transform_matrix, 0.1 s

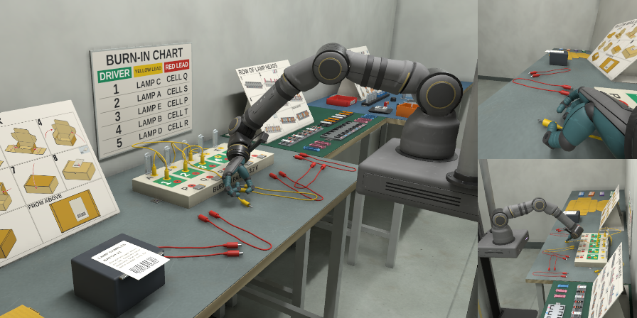R 437 271 24, -63 18 -76, 27 96 0, 12, tips 15 22 91, 14 57 91, 5 36 62. Base. Camera -141 1209 499, 51 -80 -32, -84 -54 2
matrix: -0.728 0.274 -0.628 0.437 0.205 0.962 0.183 0.271 0.654 0.005 -0.756 0.024; gripper: 0.012; thumb: 0.015 0.022 0.091; index: 0.014 0.057 0.091; middle: 0.005 0.036 0.062
base: 0.000 0.000 0.000

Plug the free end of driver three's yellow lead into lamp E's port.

matrix: -0.737 0.270 -0.620 0.430 0.207 0.963 0.173 0.272 0.643 0.000 -0.766 0.009; thumb: 0.015 0.023 0.091; middle: 0.005 0.037 0.062
